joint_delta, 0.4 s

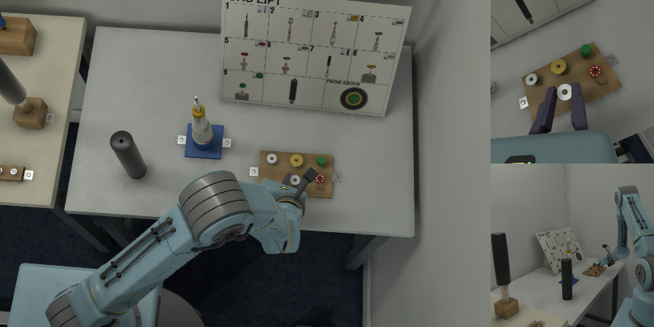R joints 55 44 -7 122 110 56 3, 418 -412 55, 77 -22 -59, -27 -96 0, 23. Torso joints 412. Camera -12 -324 1415, 32 3 -95, 8 -100 0

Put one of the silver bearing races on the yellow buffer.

R473392518529412448600477
